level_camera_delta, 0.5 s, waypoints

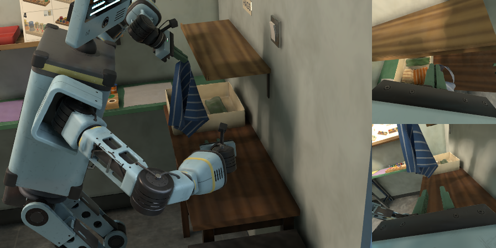R 28 839 1504, -13 24 96, 99 -1 14, 30. L -54 610 1736, 65 69 33, 0 44 -90, 2. Base. Camera 994, -3 45 89, 100 8 0

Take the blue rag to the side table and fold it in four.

R500500500 L500500500500500500499 B500500500
